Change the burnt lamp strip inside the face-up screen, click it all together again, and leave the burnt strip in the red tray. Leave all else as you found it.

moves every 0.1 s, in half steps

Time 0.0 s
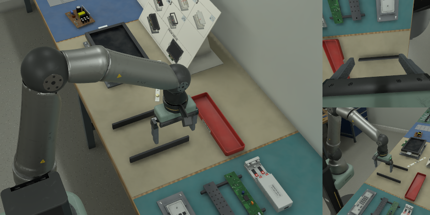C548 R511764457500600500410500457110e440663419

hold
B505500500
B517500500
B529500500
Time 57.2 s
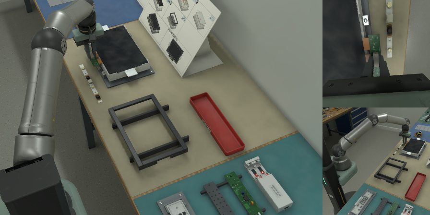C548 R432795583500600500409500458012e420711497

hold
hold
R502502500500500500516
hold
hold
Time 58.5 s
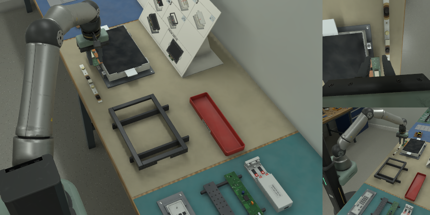C548 R439790564500600501409500458028e422694486

R537500405
R537500405e505446446
R537500405
R535500404
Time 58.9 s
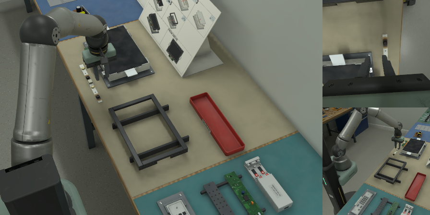C548 R447790543500600501410500457028e424682473

R538500403
R537500405
R537500405
R537500405
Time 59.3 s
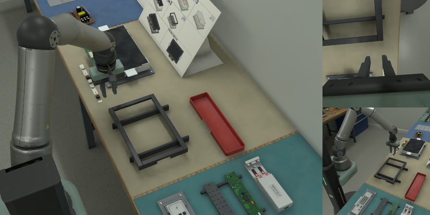C548 R456790522500600501409500458028e427673461

R537500407
R537500405
R537500405
R539500405
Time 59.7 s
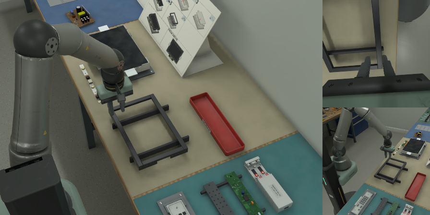C548 R464790501500600501409500458028e429667449

R537500405
R537500407
R537500409
R530504424
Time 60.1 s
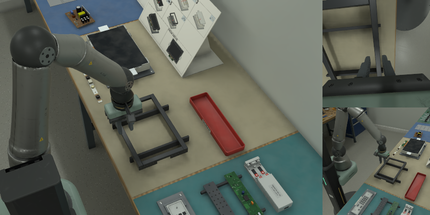C548 R472790480500600501409500458028e430664438

R521510447
R513512470
hold
hold
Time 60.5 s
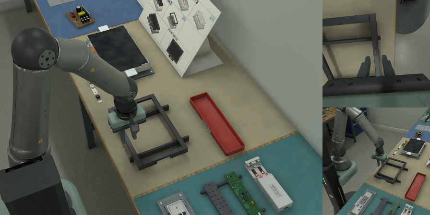C548 R474792475500600500409500458028e431663436

hold
R500516500
R500532500
R500534500
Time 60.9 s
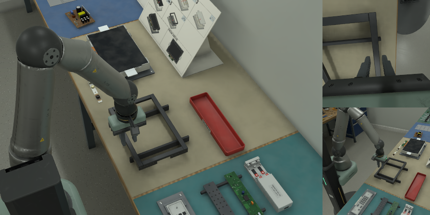C548 R474796475500600500409500458028e433664439

R500528500
R500516500
hold
hold
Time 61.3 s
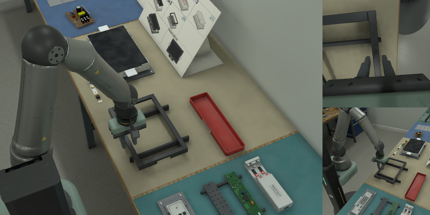C548 R474799475500600500409500457028e435666442

R500500500500500500472
hold
hold
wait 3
R500478500
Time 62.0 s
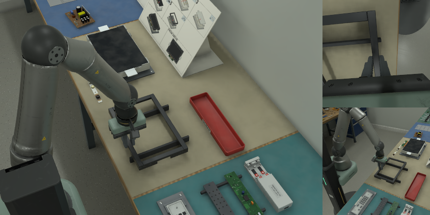C548 R474799475500600500410500457015e435666442

R500456500
R500448500
R499450506
R491460529
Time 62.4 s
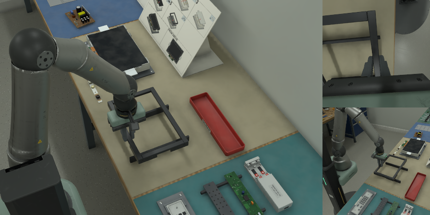C548 R474789475500600500409500457015e430663434

R483472556
R475486581
R468494596
R467500604
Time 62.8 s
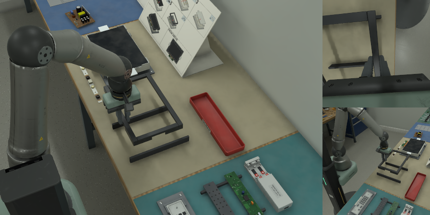C548 R469785491500600499409500458015e429664440

R467500606
R467500604
R465498604
R467500604
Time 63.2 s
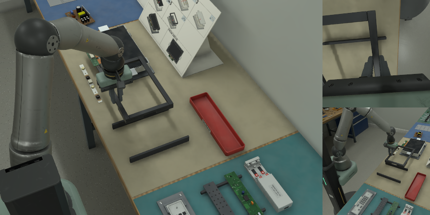C548 R462785515500600499409500457015e428669453

R467500604
R467500606
R467498606
R467500604
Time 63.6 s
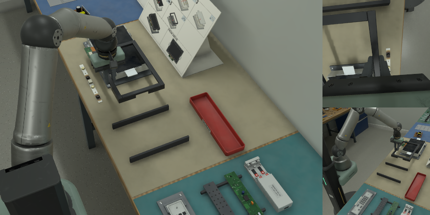C548 R454785538500600499409500458015e427677467

R468500602
R467500604
R467500604
R468502602
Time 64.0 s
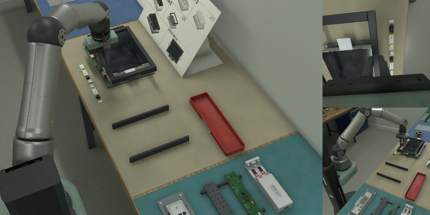C548 R447785561500600499409500458015e425690482

R471506595
R479518570
R489524543
R495516519
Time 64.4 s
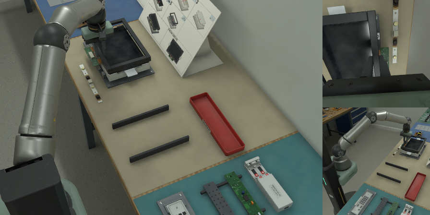C548 R442788577500600499409500458015e424703492

hold
hold
hold
R502510500
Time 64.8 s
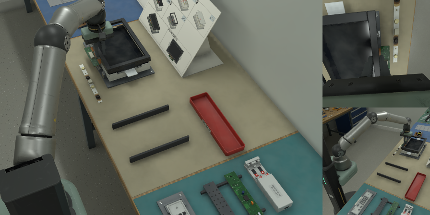C548 R442789577500600500409500458015e424704492

R502520500
R502524500
R500520500
R500512500
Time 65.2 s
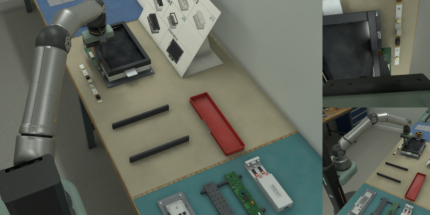C548 R442794577500600500410500457015e424706494

R500504500
hold
hold
R500500500500500500514
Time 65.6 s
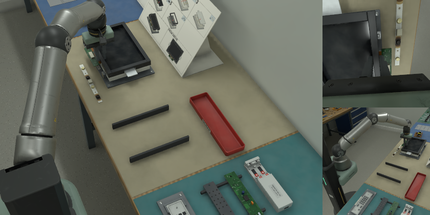C548 R442794577500600500410500457016e424706494

hold
hold
hold
R500490498
R499472496502500500500
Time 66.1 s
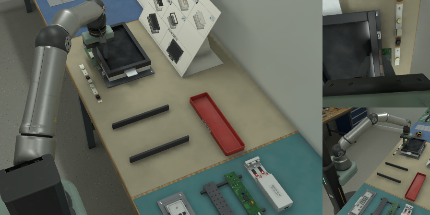C548 R442794577500600500410500457029e424705493

R491466482510500504500
R480476460519500509500
R471486443526500514500
R468492436530500515500
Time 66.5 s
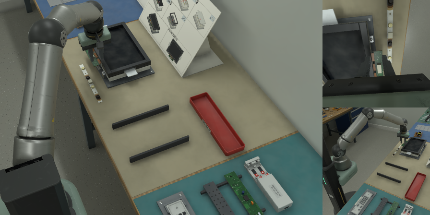C548 R438788569494599513410500457029e425690482

R469506438528500513500
R474524445522500512500
R484536463515500508500
R493540483
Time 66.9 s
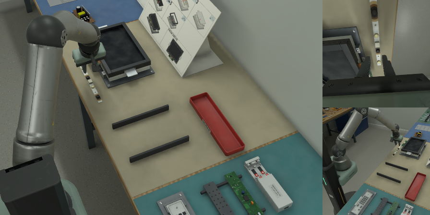C548 R433792558486594531409500458029e429680471

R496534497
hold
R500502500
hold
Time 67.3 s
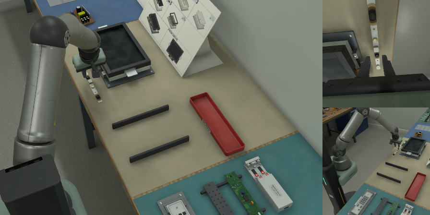C548 R432797558486594531409500457029e430682472

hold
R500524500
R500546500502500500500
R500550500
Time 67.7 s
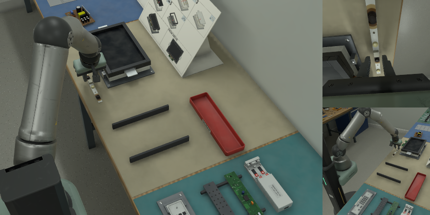C548 R432803558486594531409500458029e432684474

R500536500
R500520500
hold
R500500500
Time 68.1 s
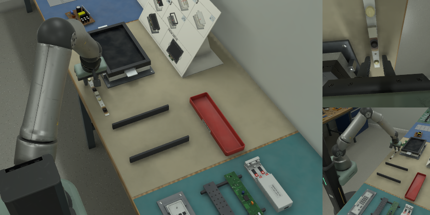C548 R432807558486594532409500458029e433687477

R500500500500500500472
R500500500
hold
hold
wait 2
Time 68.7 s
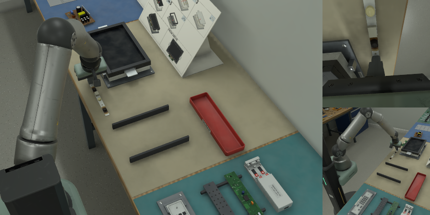C548 R432807558486594532409500458000e433687477

R500484498500500500528
R503468492
R512466476
R521470459
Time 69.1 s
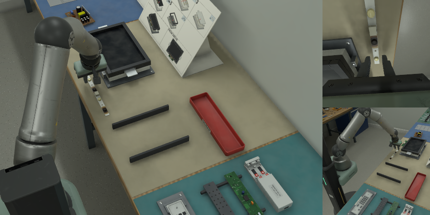C548 R433802555486594532409500458028e433683473

R527476444
R530482440
R524488451
R516492466
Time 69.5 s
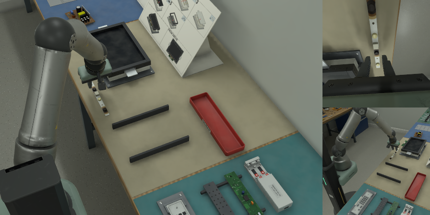C548 R439797543486594532409501458028e436677463

R509496483
R503500494
hold
hold
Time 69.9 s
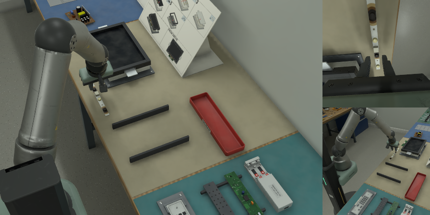C548 R440797541486594532409500458028e437676462

R500524500
R500546500
R500548500
R500536500
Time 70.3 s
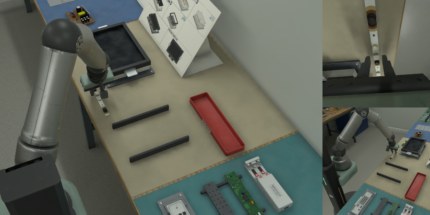C548 R440805541486594531409500457028e439679466

R500520500
hold
hold
R500500500500500500472
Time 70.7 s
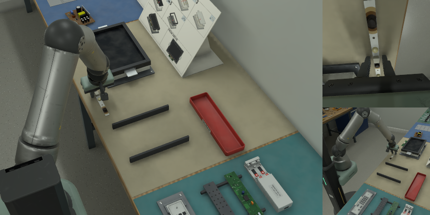C548 R440807541486594531409500458028e440681467

hold
hold
hold
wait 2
R500480500
